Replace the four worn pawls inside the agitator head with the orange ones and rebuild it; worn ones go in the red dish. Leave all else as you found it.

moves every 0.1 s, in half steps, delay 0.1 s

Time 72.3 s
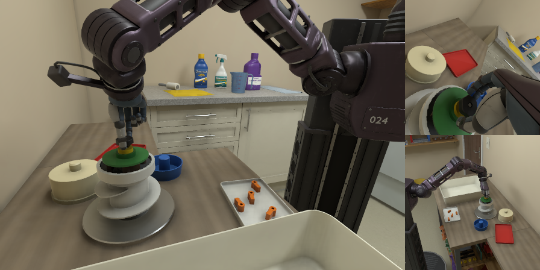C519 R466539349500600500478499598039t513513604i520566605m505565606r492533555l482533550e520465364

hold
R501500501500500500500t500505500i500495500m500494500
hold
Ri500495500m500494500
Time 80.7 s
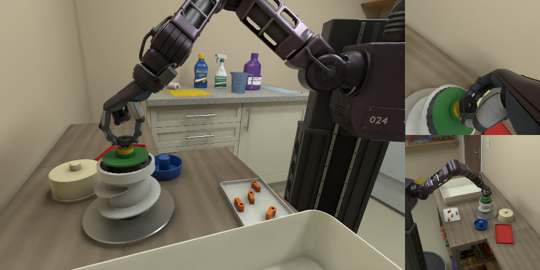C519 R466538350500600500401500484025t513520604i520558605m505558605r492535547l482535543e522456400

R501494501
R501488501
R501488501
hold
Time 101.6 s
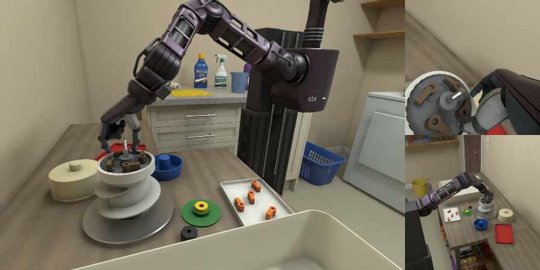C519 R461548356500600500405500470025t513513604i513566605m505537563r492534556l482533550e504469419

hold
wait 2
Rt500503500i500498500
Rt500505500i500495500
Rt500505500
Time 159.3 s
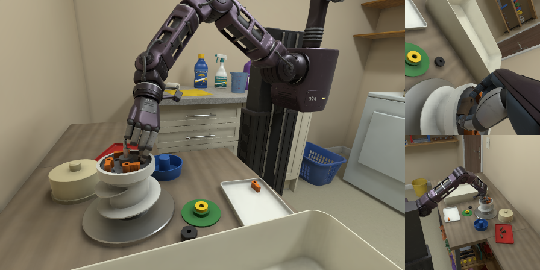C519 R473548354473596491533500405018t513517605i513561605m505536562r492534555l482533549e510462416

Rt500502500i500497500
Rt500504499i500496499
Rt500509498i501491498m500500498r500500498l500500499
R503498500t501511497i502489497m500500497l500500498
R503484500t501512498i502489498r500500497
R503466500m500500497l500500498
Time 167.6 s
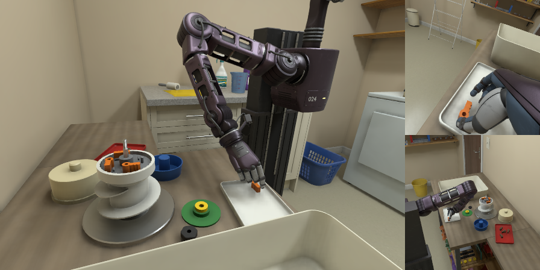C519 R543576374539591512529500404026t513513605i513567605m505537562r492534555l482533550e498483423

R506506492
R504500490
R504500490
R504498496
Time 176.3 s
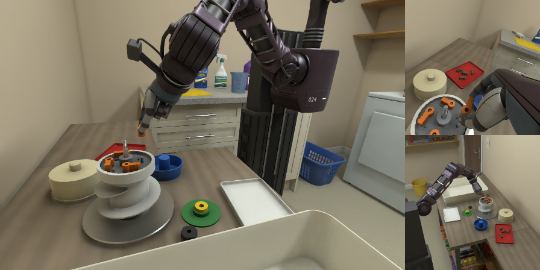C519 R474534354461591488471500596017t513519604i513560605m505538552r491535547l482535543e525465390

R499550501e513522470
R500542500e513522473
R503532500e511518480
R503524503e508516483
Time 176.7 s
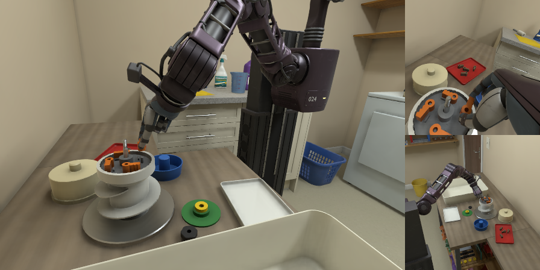C519 R473544354461591489471500596017t513519604i513560605m505538552r491535547l482535543e528468385

R503520503e506514486
R501516501e506512489
R501514501
R501512501
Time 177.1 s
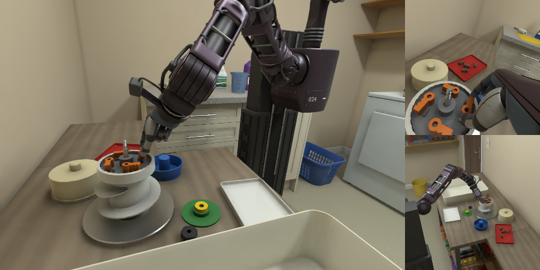C519 R473547354461591489471500596017t513519604i513560605m505538552r491535547l482535543e530470383

R503508503t500510498i501488497r500501500
hold
hold
hold
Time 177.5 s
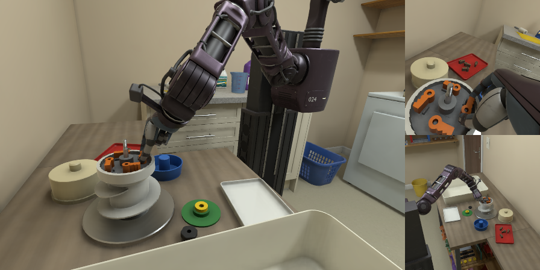C519 R474549354461591488471500596017t513519604i512560605m505538552r491536547l482535543e529471383

hold
Rt500506499i501494499
R501498501t501500500i501500500
Rt500498500i500502500
Rt500496500i500504500
R501498501
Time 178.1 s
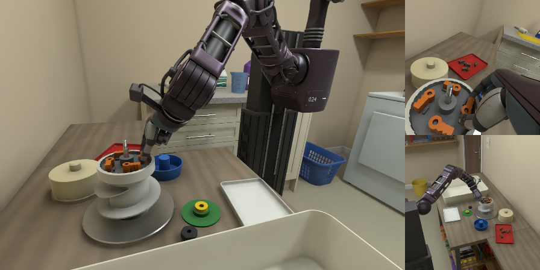C519 R474549354461591488471500596020t513517605i512562605m505538552r491536547l482535543e529471383

hold
Rm500499504r500498502l500499501
Rm500499505r500498505l500498504
R501486501m500500506r500499504l500499503
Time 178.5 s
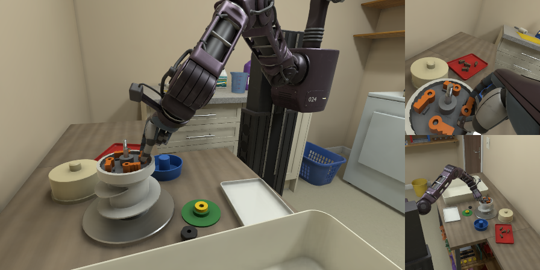C519 R473548354461591488471500596024t513514604i512564605m505537555r491534549l481534544e529471383

R501464501m500500505r500500503
R501454501501490499500m500500505r500500502l501499502
R503466503503478497500l501499503
R501480504507468496500r500500502
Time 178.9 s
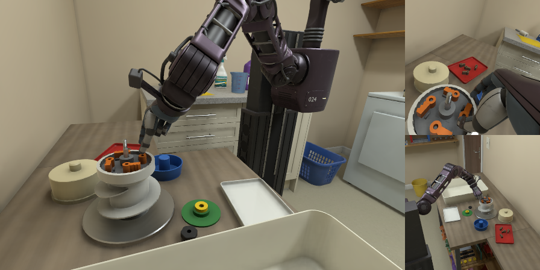C519 R474541354464592486462499592024t513514604i512564605m505537562r491534553l482532548e530466386

R500484503507462496500r500500502
R499484501506460494500l500500501
R501484501506460494500r500500502l500500501
R501482501506462494500
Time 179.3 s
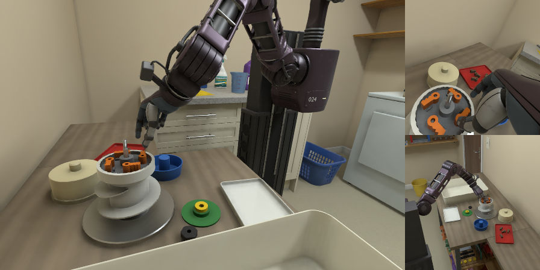C519 R473539354471594482440497580024t513514604i512564605m505537562r491534554l482532549e530460391

R500482503506462494500e499476524
R500484503506462494500
R499484501506460494500
R500484500507462493500e473486544
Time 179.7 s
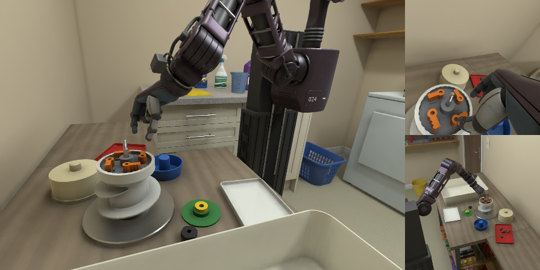C519 R473536354480596479421497561024t513514604i512564605m505537562r491534555l482532550e529454396

R499484501507462493500e458494557
R500484503506460494500e458498557
R500484500506462494500
R503486500507462496500
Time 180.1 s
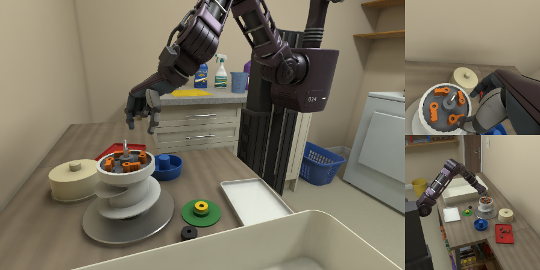C519 R473533355491597480407499537024t513514604i512564605m505537562r491534555l482532550e522453407

R501490499507462499500
R500494500508460500500
R500494500507460501500
R501496501507462501500
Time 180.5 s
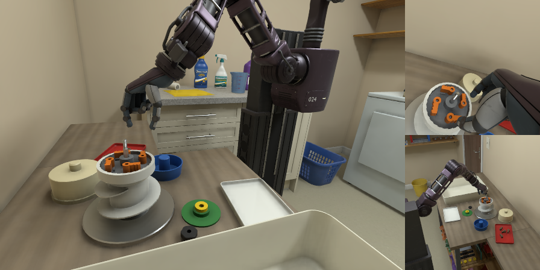C519 R473531354497599484400498506024t513514604i512564605m505537562r491534555l482532550e520452413

R503496500507462501500
R501496499508462503500
R501496499508462503500
R503496500510462501500
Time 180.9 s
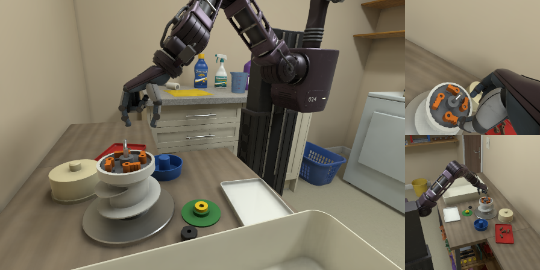C519 R473531354499599488402497482024t513514604i512564605m505537562r491534555l482532550e518452418

R503496500508460500500
R503496500507460501500
R501496499508462503500
R501496499508462503500
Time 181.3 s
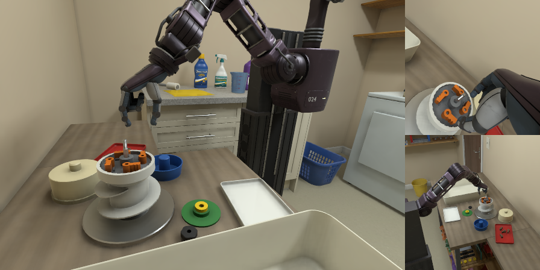C519 R473530354500600495410498455024t513514604i512564605m505537562r491534555l482532550e514454424

R503496497507462501500
R503498500507468501500e483514517
R503498500506476500500
R503498500504484501500
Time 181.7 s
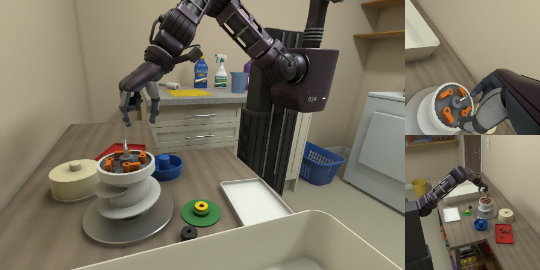C519 R473530354500600500423500436024t513514604i512564605m505537562r491534555l482532550e511456428

hold
hold
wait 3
R504498499
hold
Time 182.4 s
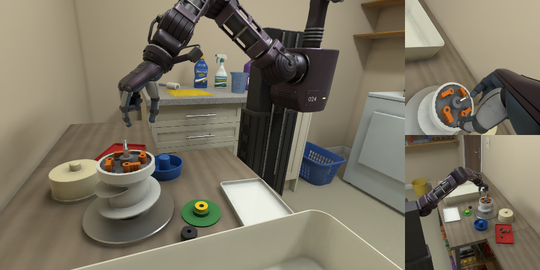C519 R473530354500600500425500434024t513514604i512564605m505537562r491534555l482532550e511457428

hold
hold
B503501497
B511502488
B522504474
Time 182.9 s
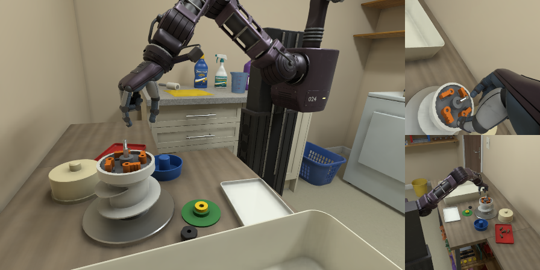C519 R473530355500600500424500435024t513514604i512564605m505537562r491534555l482532550e511456428

B534506460
B544507449
B553508439
B561509430
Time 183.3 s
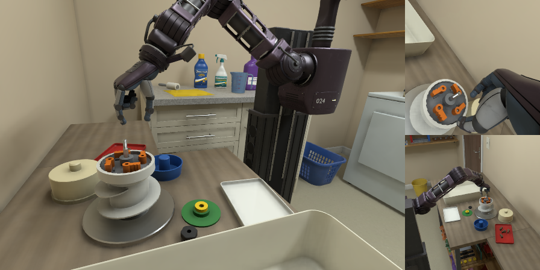C519 R468529358500600500417500444024t513514604i512564605m505537562r491534555l482532550e515456426

B565509425
R501500499 B567509423
B567509422
B563509426
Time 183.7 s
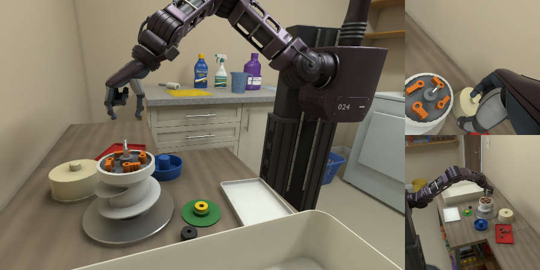C519 R460530366500600501407500464024t513514604i512564605m505537562r491534555l482532550e521457422

B560509430
B553508438
B545507447
B535506459
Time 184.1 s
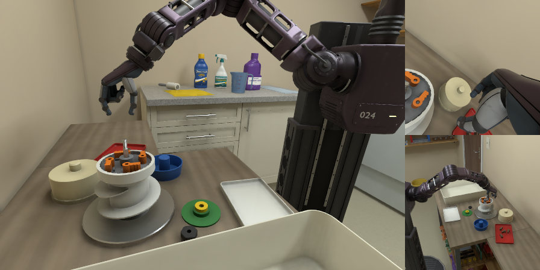C519 R455530374500600501402500483024t513514604i512564605m505537562r491534555l482532550e525457417

B524504473
B511502487
hold
hold
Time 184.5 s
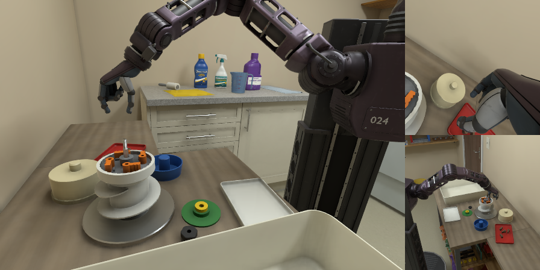C519 R453530376500600501401500489024t513514604i512564605m505537562r491534555l482532550e526457416

hold
hold
hold
hold
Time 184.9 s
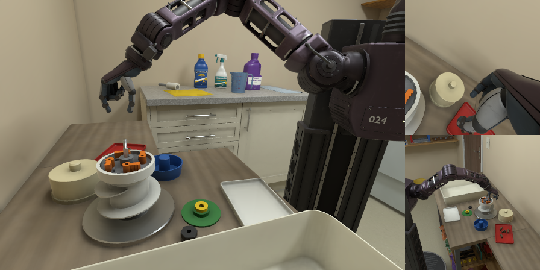C519 R454530377500600501401500489024t513514604i512564605m505537562r491534555l482532550e527457416

hold
R527506487500506500500t500498500i500503500
R552514473500514500500t500491500i500509500
R575522459500522500500e510478476
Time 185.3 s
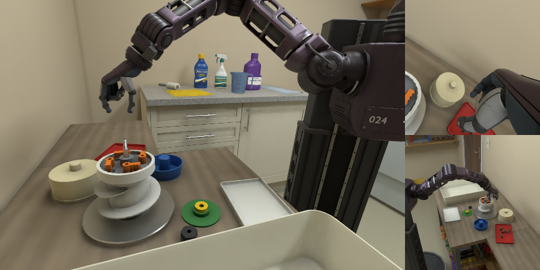C519 R458531375500600500400500494027t513512605i512567605m505537562r491534555l482532550e528453413

R586528453500526500500e496504501
R589530453500528500500e483524514
R592528453500528500500e480522497
R592528450500528500500
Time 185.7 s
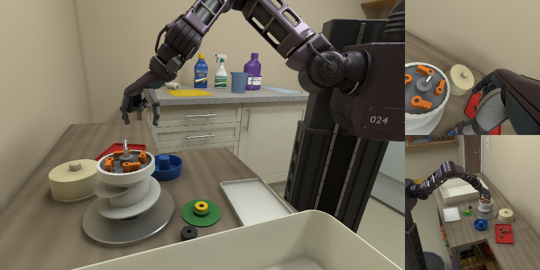C519 R476537366500600501401500513037t513505605i512573605m505537562r491534555l482532550e527455413

R592532450500526500500
R586546453500526500500e469514438
R576560460499524499500e465522425
R565576466499520499500e463530412
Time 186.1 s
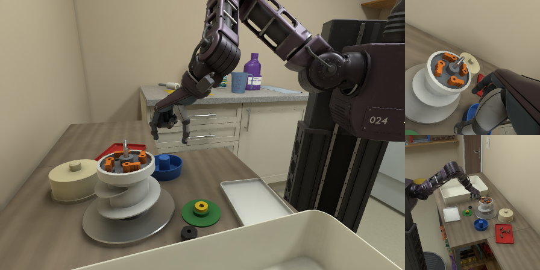C519 R491544358499600501404499528037t513505605i512573605m505537562r491534555l482532550e521458401

R557586472499516499500e466538407
R548592477500514500500e466552410
R541592482500512500500e469562418
R533578484499510499500e476562434
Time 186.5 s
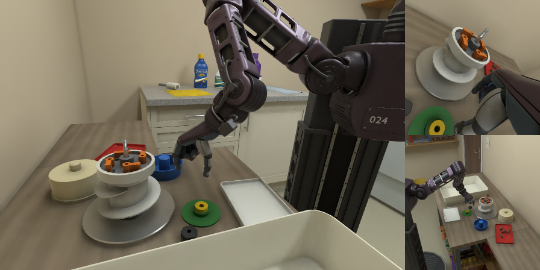C519 R502562352499600501408499539037t513505605i512573605m505537562r491534555l482532550e514468382

R525562489499506499500e484546448
R514534494e493524470
R507512499500502500500
hold
